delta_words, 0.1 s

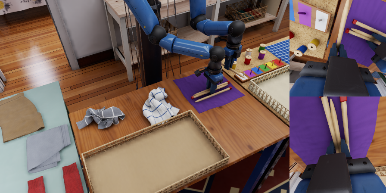R 294 851 903, 0 100 0, 40 0 -92, 23. L 401 784 1007, 0 100 -1, -84 -1 -55, 11. Base. Camera 872, -5 70 72, 100 7 0

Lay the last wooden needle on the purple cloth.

R down 4 tipaway 0 close 5 L right 0 close 4 B500500500
